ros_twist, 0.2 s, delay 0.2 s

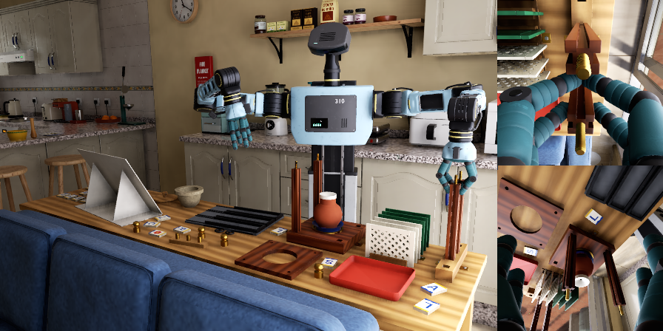R 409 -274 340, -3 21 -98, -99 -16 0, 112, tips 19 -66 131, 19 66 131, -19 66 131, -19 -66 131. L 529 382 235, 0 -1 -100, 36 93 -1, 0, tips 18 8 128, 19 -6 128, -19 -16 131, -19 18 131. Base. Camera 1811 119 556, -95 -25 -20, -25 97 -2

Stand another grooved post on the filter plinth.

right_twist: {linear: {x: 0.000, y: 0.000, z: 0.000}, angular: {x: 0.00, y: 0.00, z: 0.00}}
right_gripper: {position: 0.112}
right_thumb: {thumb_x: 0.000, thumb_y: 0.000, thumb_z: 0.000}
right_index: {index_x: 0.000, index_y: 0.000, index_z: 0.000}
right_middle: {middle_x: 0.000, middle_y: 0.000, middle_z: 0.000}
right_ring: {ring_x: 0.000, ring_y: 0.000, ring_z: 0.000}
left_twist: {linear: {x: -0.001, y: -0.003, z: 0.187}, angular: {x: 0.00, y: 0.00, z: 0.00}}
left_gripper: {position: 0.002}
left_thumb: {thumb_x: 0.000, thumb_y: -0.013, thumb_z: -0.010}
left_index: {index_x: 0.000, index_y: 0.022, index_z: -0.011}
left_middle: {middle_x: 0.000, middle_y: 0.023, middle_z: -0.009}
left_ring: {ring_x: 0.000, ring_y: -0.023, ring_z: -0.014}
cmd_vel: {linear: {x: 0.000, y: 0.000}, angular: {z: 0.00}}
